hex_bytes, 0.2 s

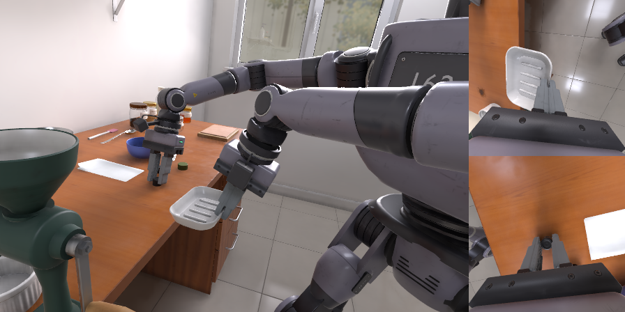R -169 313 623, -9 96 -26, -94 0 34, 23. L 12 255 412, -30 95 10, 89 32 -32, 3. Camera 332, 4 34 94, 99 -12 0

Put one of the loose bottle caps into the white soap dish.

8637D473285680481AFFF800800800800800800FED
